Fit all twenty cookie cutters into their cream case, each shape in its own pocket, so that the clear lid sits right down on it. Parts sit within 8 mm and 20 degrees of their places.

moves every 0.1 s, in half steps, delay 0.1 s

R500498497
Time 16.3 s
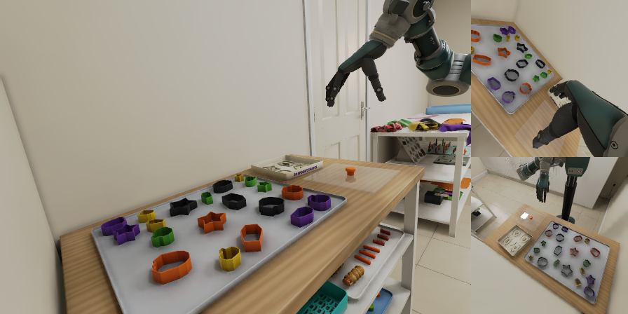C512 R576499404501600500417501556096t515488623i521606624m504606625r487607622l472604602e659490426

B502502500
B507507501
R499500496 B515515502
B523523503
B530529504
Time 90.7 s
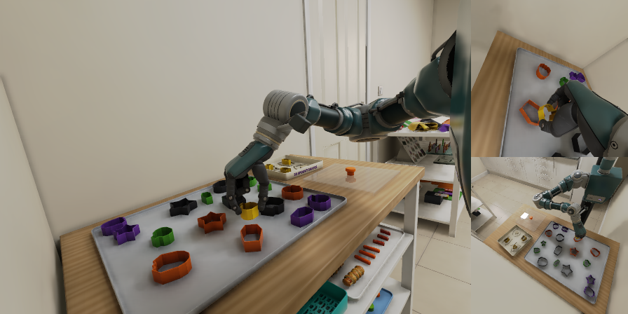C512 R500547367499600500402499482021t515520625i515568625m507544564r490541557l478541552e593516413

R560500606500508498500m500501499r499501499l500501499e615456486
R560500608500506498500e600452481
R560500608500506500500
R560500608500508500500
R560500606500508500500
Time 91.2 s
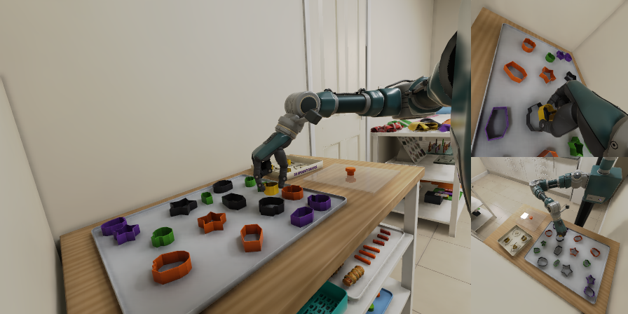C512 R517547398499600500401499488021t515520625i515568625m507545563r490542556l478542551e622503410

R560500606500506498500
R560500608502506498500
R560500608502506500500
R560500608500508500500
R560500608500508500500
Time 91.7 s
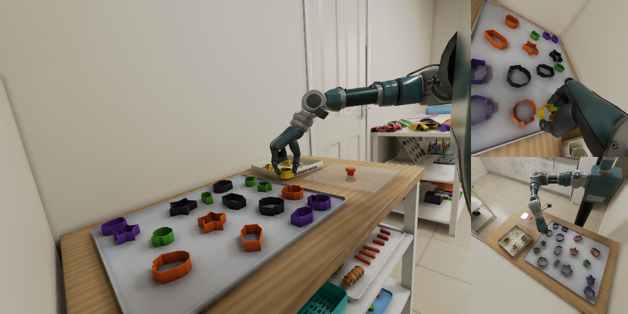C512 R534547428499600500400499495021t515520625i515568625m507545563r490542556l478542551e634496404

R560500608502506500500
R560498608502506498500
R560498608500506498500
R558498606500506500500
R555498601502506500500
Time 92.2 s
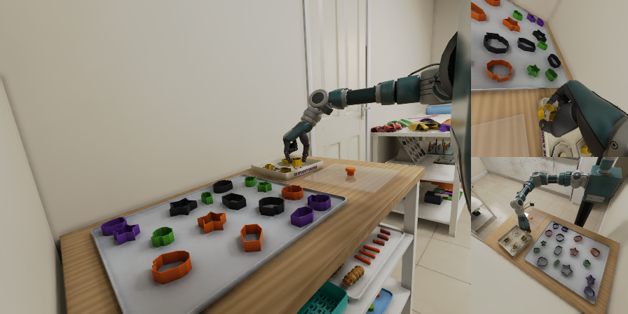C512 R550547458500600500400500501021t515520625i515568625m507545563r489542556l478542551e634497405

R549498589502506498500e459512520
R542502574502506498500e454514524
R532504555e460512518
R522514535500502498500
R513514519
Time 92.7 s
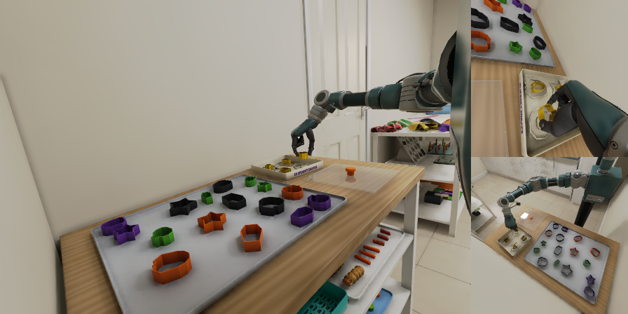C512 R563548480499600500400499506021t515520625i515568625m507545563r489542556l478542551e624500409

R507516507
R502512500
R500508498
R499504496
hold
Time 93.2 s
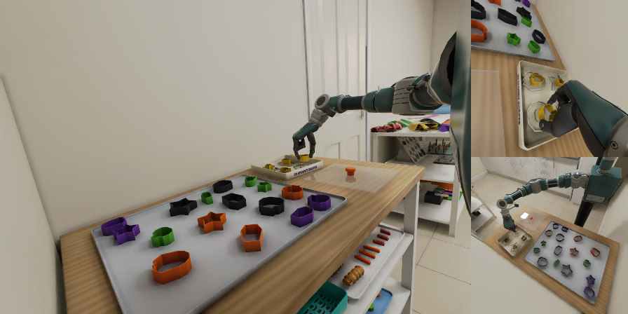C512 R565552484500600500400500506021t515520625i515568625m507545563r489542556l478542551e621502410

hold
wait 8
R501496494
hold
hold
hold
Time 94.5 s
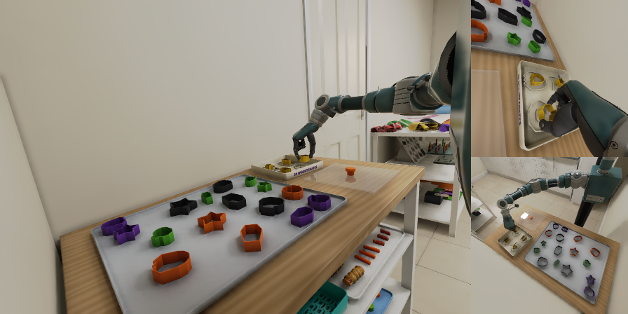C512 R565552483500600500400500506021t515520625i515568625m507545563r489542556l478542551e621502410

hold
R496502497500504500500
R495506497502506500500
R496508497
R499508496
R498508498
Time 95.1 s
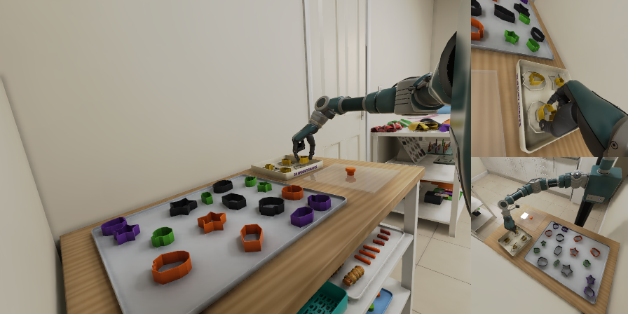C512 R564553484500600501400500509021t515520625i515568625m507545563r489542556l478542551e622502410

R498508498
R499508496
R501508496
R501508496
R501510496
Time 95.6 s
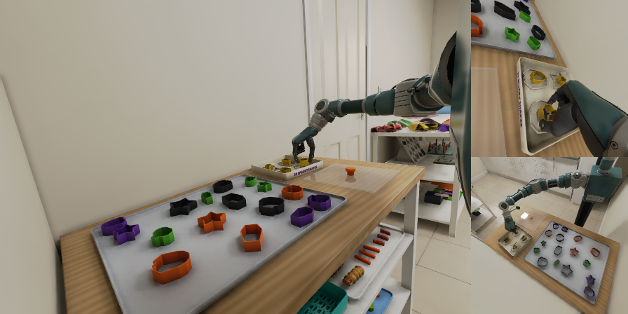C512 R564556484500600501400500509021t515520625i515568625m507545563r489542556l478542551e621503410

R501510496
R501508496
R501506496
R499504496
hold
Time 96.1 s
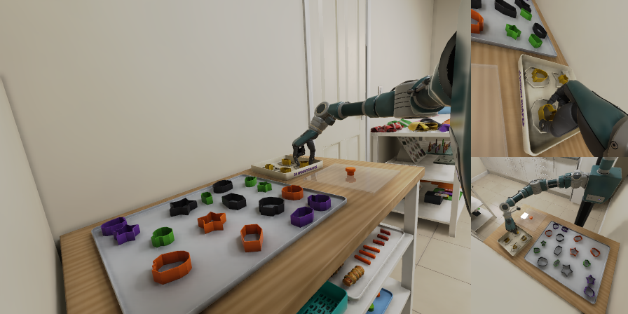C512 R564559484500600501400500509021t515520625i515568625m507545563r489542556l478542551e621504410

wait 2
R500500498t500508499i501493499
Rt500501500i500499500
R501500496t500499500i500501500
Rt500498500i500501500
Rt500498500i500502500
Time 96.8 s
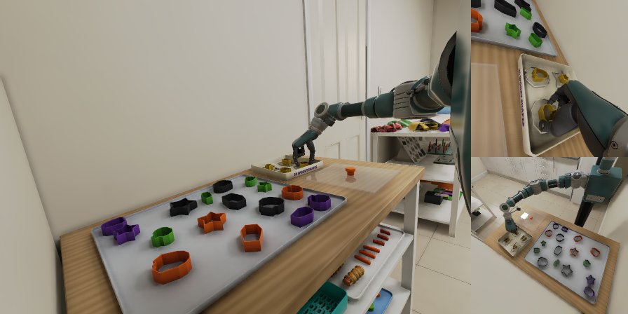C512 R564560484500600501400500509023t515519625i515570626m507545563r489542556l478542551e621504410

Rt500497500i500502500
Rt500494500i500508500m500499503r500499502l500499502
R501496496t500489500i500513500m500498507r500499504l500499503
R501482496t500486500i500517500m500498507r501497505l501498506
R499466496t500491500m500500507r500499506l501499504
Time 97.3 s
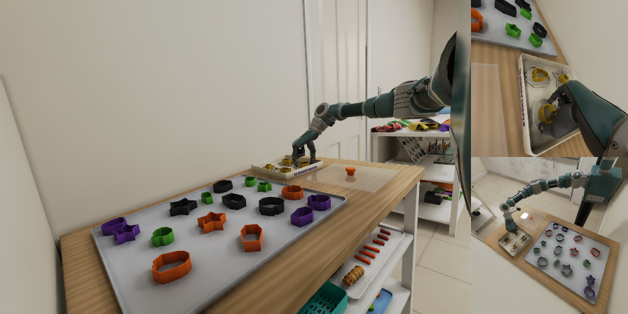C512 R564560484500600501400500509034t515512625i515578626m507544566r490542558l478541553e621504410

R493452493500498500500r500500504l500500503
R484446489500494500500m500500503r500501503l500500502
R460454476500484500500r500500502
R435470460500474500500r500500502l501500501
R411486447500466500500r500500502l501500501
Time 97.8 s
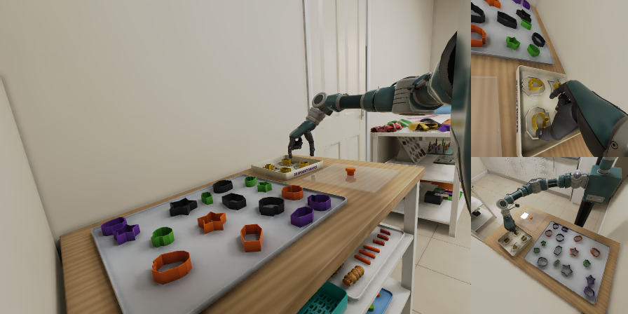C512 R560549481500600500400500503048t515503625i515590626m507543573r490541564l478540558e620502411

R394496438500462500500m499500501
R387500434500458500500e429512518
R387504434500456500500l500499501e419508518
R387510434500458500500
R391518435500458500500
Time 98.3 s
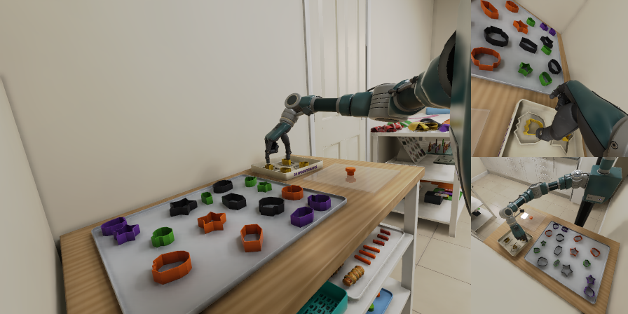C512 R532548466500600500406500467048t515503625i515590626m506543574r490541566l479540559e605505415

R401520443500462500500
R416520451500468500500
R440514463500478500500
R464508476500486500500
R484502489
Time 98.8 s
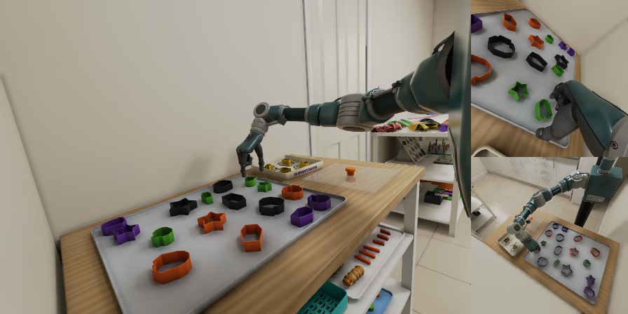C512 R507553453501600500421500439048t515503625i515590626m506543574r490540566l478539560e583509415

hold
R501498496
hold
hold
hold
R503510495t500503500i500497500
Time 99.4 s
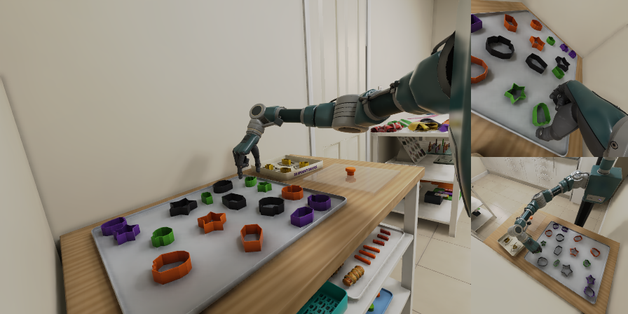C512 R505553452500600500422500437048t515503625i515590626m506543574r490540566l478539560e580509415

R507522493
R505526493
R503520495502502502500t500503500i500497500
R501514496i500497500
R500506498500500500500t500503500i500497500
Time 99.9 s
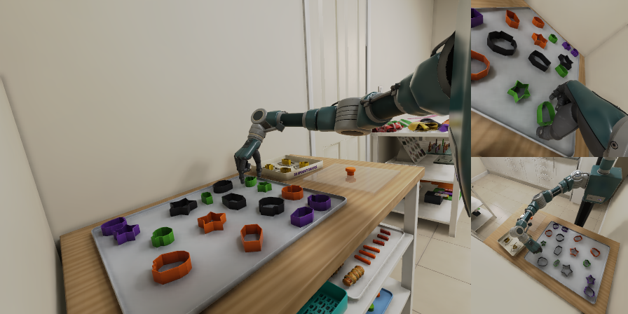C512 R506559451500600500422500438044t515506625i515587626m506543574r490540566l478539560e582511414

Ri500497500
Rt500503500i500496500
R501498496
Rt500503500i500496500
Rt500503500i500495500
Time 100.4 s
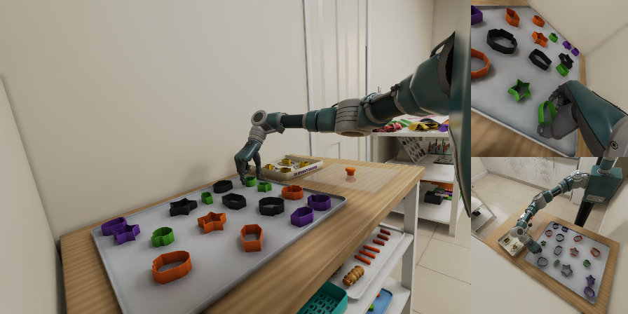C512 R505560451500600500422500438037t515510625i515581626m506543574r490540566l478539560e582512414

Rt500503500i500495500
Rt500503500i500494500
Rt500503500i500493500
R501496496t501502499i501496499
R501484496t501507499i501493498m501500498r500500498l500500499
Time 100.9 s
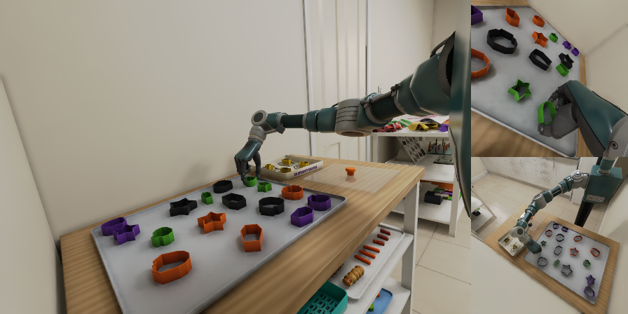C512 R506560451500600500422500438032t514513625i515576626m506543574r490540566l478539560e582512414

R501466496t501512499i501490498m501500497r500500497l501500497
R502450498500502500500t501513499i501489498m500500497e503476505
R506444499500508500500t501513499m500500497r500500497l501501497
R512454502500520500500i501488498m500500497r500500497l501501497
R521470506500536500500m500500497
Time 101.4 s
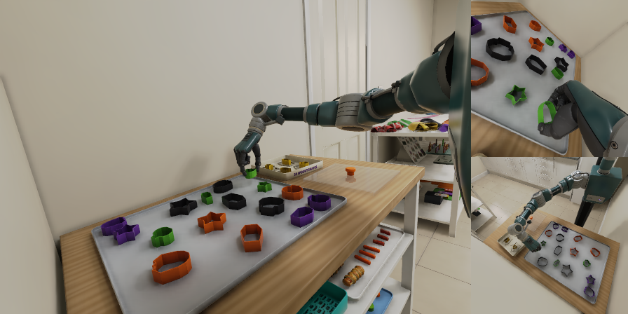C512 R506550451500600500420500440030t515514624i515575625m506543571r490540563l479539557e584508415

R532486513500556500500m500500497r500500497l500500498
R539496518500570500500
R541498518500576500500m500500497r500501497l500500498
R541498518500580500500e582484488
R541500518500582500500m500500497r500501498l500501498e576478485
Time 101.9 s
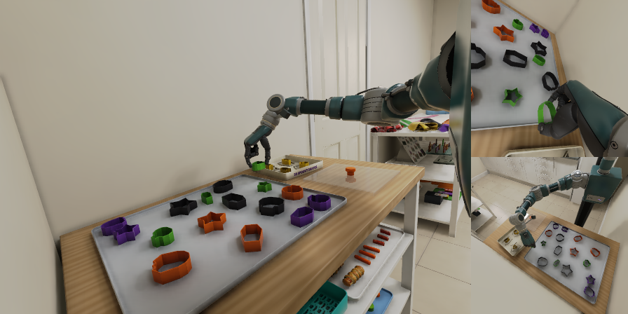C512 R515547456500600500401500488030t515514624i515575625m506543566r490541559l479540553e604507415

R543500519500582500500e562478486
R543500521500580500500
R543498521500582500500m500501499r499501499l500501499
R543498521500582500500
R540498522500582500500
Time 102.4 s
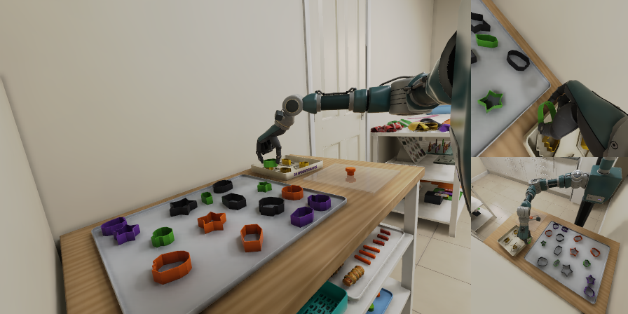C512 R526547462501600500420500560030t515514624i515575625m506544563r490542557l478541551e619501411

R540498522500580500500
R539498520500576500500
R535498517500568500500
R532500515500558498500
R524502511500544498500
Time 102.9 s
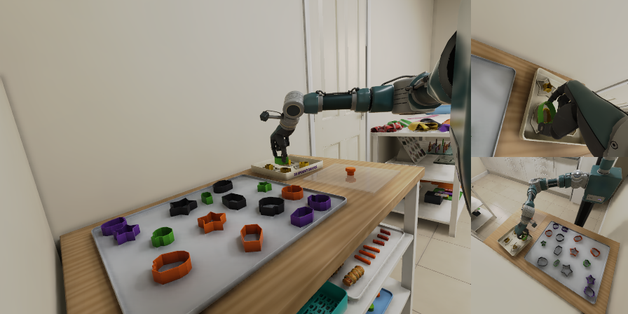C512 R537547468500600500478500597031t515514624i515575625m506544563r490542556l478542551e620502411

R515502505500530500500
R508508502500516500500
R504514499500508498500
R502516498
R500514498e500498500
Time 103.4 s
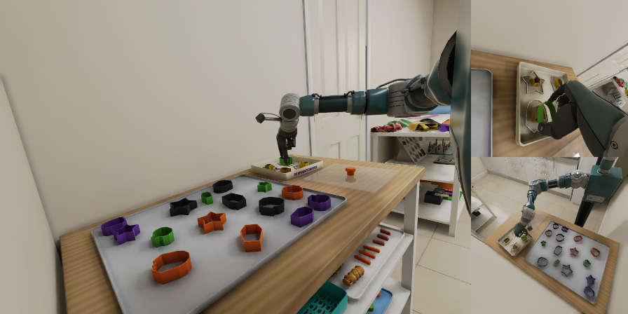C512 R541549470500600500503500600031t515514624i515575625m506544563r490542556l478542551e617503412

R499510496
R499504496
hold
hold
Rt500512498m500501500r500501499
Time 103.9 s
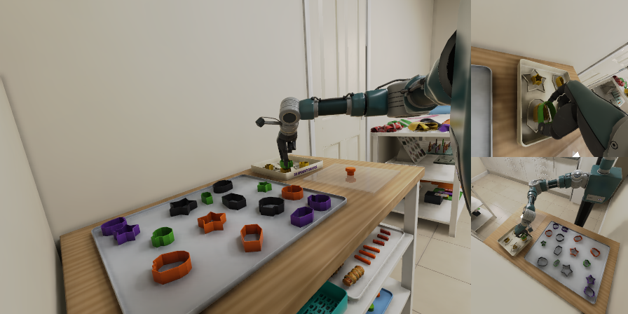C512 R541551470501600500503500600031t515514624i515575625m506544563r490542556l478542551e617503412

hold
hold
R498500500
R497502504
R495504505500502500500
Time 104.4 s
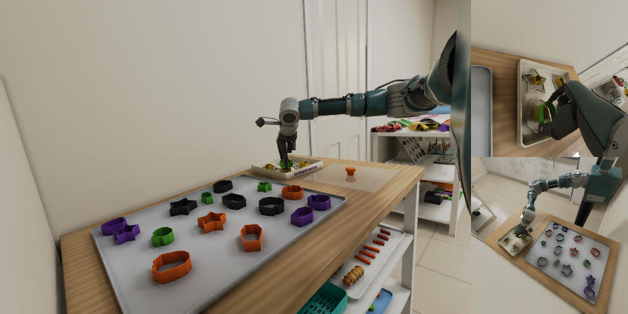C512 R541552471501600500503500600031t514514624i515575625m506545563r490543556l478542551e617503412

R497506504
R500506500
R500508498
R500508498
R500508498
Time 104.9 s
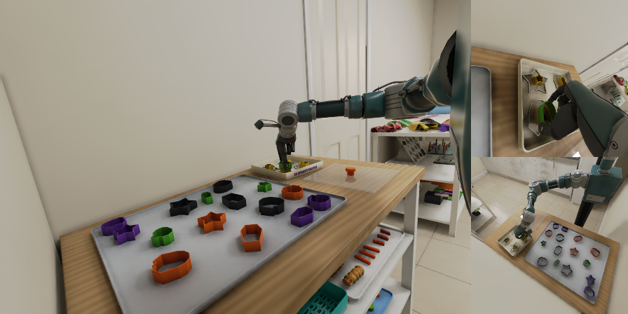C512 R540554472501600500504500600031t514514624i515575625m506545563r490543556l478542551e615504412

R498508498
R498508498
R498508498
R500508498
R501508496502498500500
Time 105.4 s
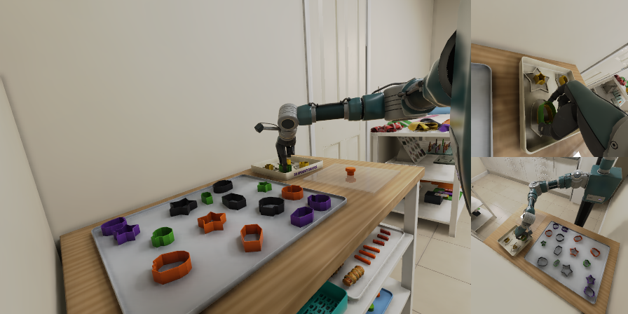C512 R540557472501600500504500600031t514514624i515575625m506545563r490543556l478542551e615505412

R501508496
R500508498
R500508498
R501506496
R501502496
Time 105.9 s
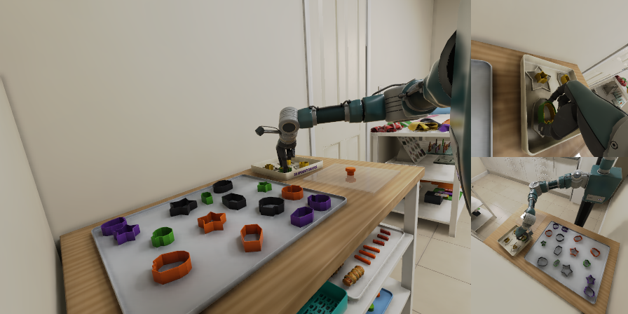C512 R540559472501600500503499600031t514514624i515575625m506545563r490543556l478542551e615506412

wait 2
Rt500506500i500494500
Rt500499500i500499500
Ri500501500
Rt500499500i500502500
Rt500499500i500502500
Rt500497500i500503500
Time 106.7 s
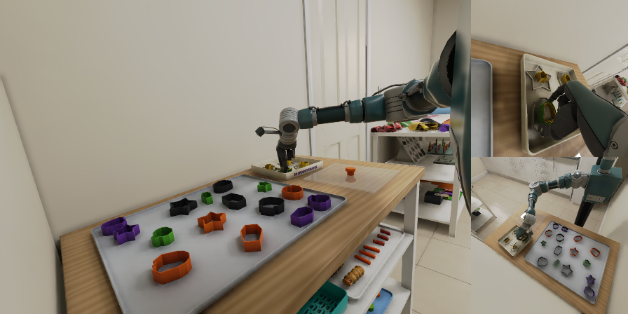C512 R540560472501600501503499600034t514512624i515577625m506545563r490543556l478542551e615506412

Rt500493500i500509500m500499504r500499504l500499503
Ri500510500m500500506r500499503
Rt501497500m500500506r500498507l501498506
Rm500500506r500499504l501499503
R498492498m500499505r500500504
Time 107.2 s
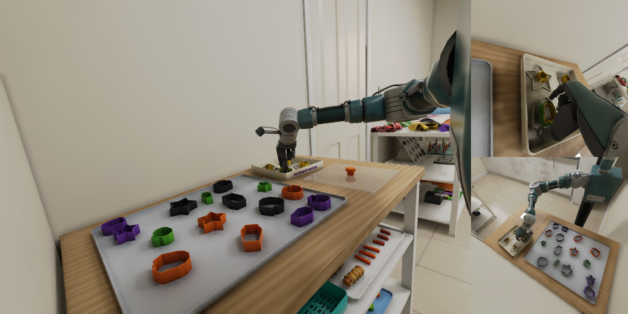C512 R540560472501600501503499600045t515506624i515587625m506545569r490541561l478540555e615506412

R500478498m500499504r500500502l500500502
R497460493r500500502
R492446488500498500500r500500502
R479448473500492500500r500500502l500500502
R460462453500484500500
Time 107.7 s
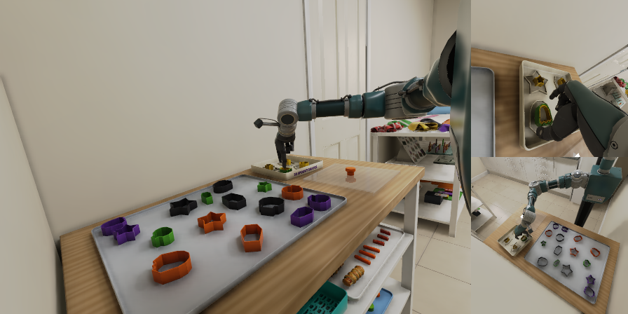C512 R539551471500600500502500600045t515506624i515588625m506544574r490541565l478539558e615504412

R440480431500474500500r500499501l501500501
R425490416500468500500e476500507
R417496406498466500500
R416498402498466500500
R416500402500466500500
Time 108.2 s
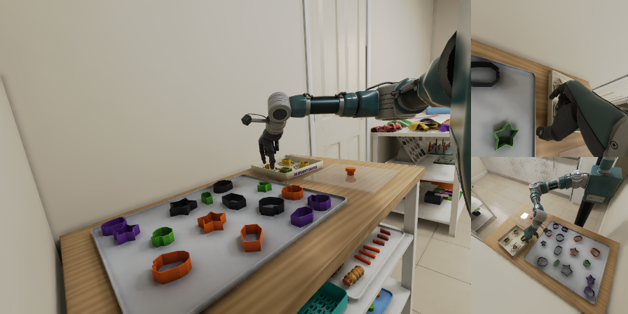C512 R520547450501600500476500597045t515506624i515588625m506544574r490540566l479539559e610504414

R416500402500466500500
R416498402500464502500
R416498402500464502500e438510504
R415498403500466500500
R413498403500466500500
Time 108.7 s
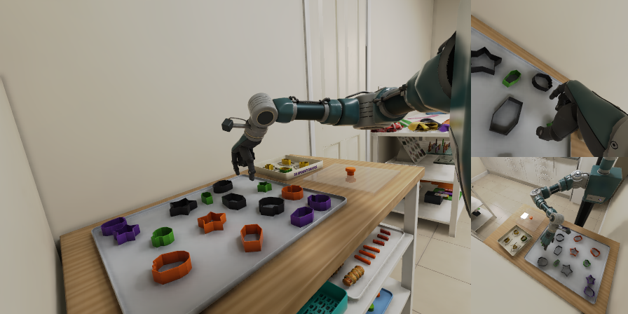C512 R497547425500600500446500584045t515506624i515588625m506544574r490540566l479539559e594509415

R414498401498464500500
R416498402498464500500e422508491
R417500404500466502500e421506486
R415502403500466502500e418510480
R415510403500464500500e418512473
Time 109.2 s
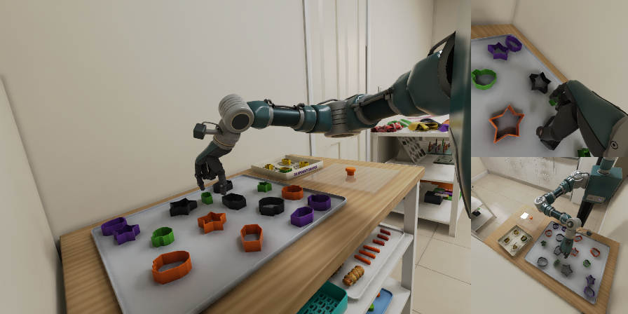C512 R473547399501600500422501562045t515506624i515588625m506544574r490540566l479539559e572512413

R415516403500464502500e420510470
R422520409500468502500
R431522419500472502500
R447518438500478502500
R466512458500486500500
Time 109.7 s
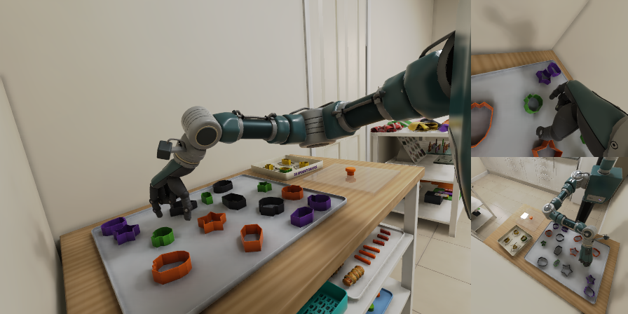C512 R452552375501600500407501536045t515506624i515588625m506544574r490540566l479539559e550515404

R482506476500492500500
R492502488
hold
hold
hold
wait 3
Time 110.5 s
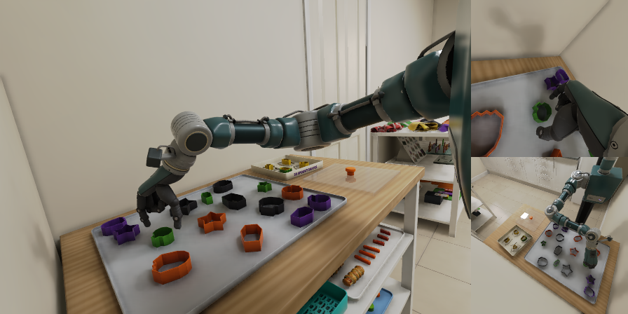C512 R448554371501600500405501531045t515506624i515588625m506544574r490540566l479539559e546516401

hold
R500500498
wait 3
R498510498t500505500i501495500
R494522499502502502500
R495526497t500505500i500495500
R498522498t500505500i500495500
R500516498i500495500
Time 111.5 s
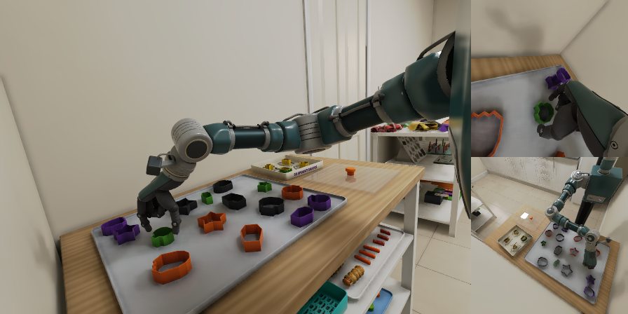C512 R448558372500600500405500532038t515510624i515583625m506544574r490540566l479539559e546518400

R500510498t500504500i500495500
Rt500503500i500495500
Rt500504500i500495500
Rt500504500i500495500
Rt500501500i500499500
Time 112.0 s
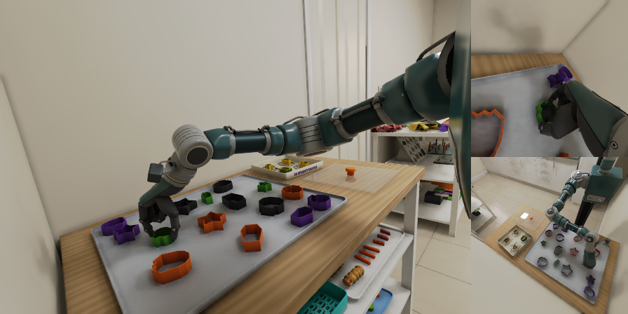C512 R448560372500600500405500532029t515516624i515575626m506544574r490540566l479539559e546519400

Rt500505500i500495499m500500499r500500499
Rt501509499i501490498m500500497r500500497l500500497
R500496498t501511499i501489498
R500484498t501511498m500500497r500500497
R500468498t500513498i501488498m500500497r500500497l501501498
R504452501m500500497l501501498e498472510
